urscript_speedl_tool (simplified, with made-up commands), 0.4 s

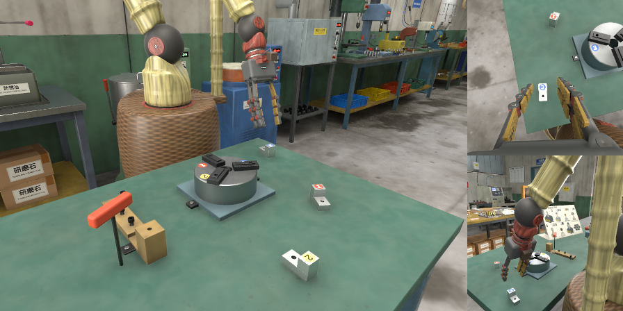R 109 270 867, 20 90 -38, -87 -1 -49, 57. Camera 388, 1 41 91, 100 -2 0

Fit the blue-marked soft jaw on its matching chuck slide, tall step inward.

speedl(in_tool([-0.034, -0.001, 0.069, 0.00, 0.00, 0.00]), a=5)
rq_move(145)
